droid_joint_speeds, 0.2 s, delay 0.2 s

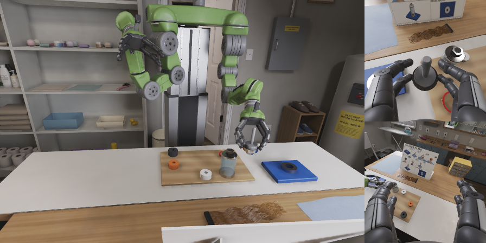R joints 67 -21 78 113 131 -150 131, 378 -345 411, 89 11 -45, 19 -97 15, 126, tips 18 -74 147, 18 74 147, -18 74 147, -18 -74 147. L joints -14 -26 60 82 35 -84 102, 574 27 112, 64 -34 -68, -47 -88 1, 50, tips 18 33 147, 18 -33 147, -18 -35 147, -18 35 147. Torso joints 725. Base. Camera 1125 -434 468, -88 29 -38, 30 95 3

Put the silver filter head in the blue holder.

[0.01, 0.00, 0.01, 0.00, 0.01, 0.00, 0.00, 0.00, 0.000, 0.000, 0.000, 0.000, 0.000, 0.000, 0.000, 0.000, 0.000, 0.000, 0.000, 0.000, 0.47, 0.24, -0.05, -0.24, 0.23, -0.03, -0.25, 0.60, 0.000, 0.000, 0.000, 0.000, 0.000, 0.000, 0.000, 0.005, 0.005, 0.000, 0.000, 0.000, -0.001, 0.000, 0.000, 0.00]
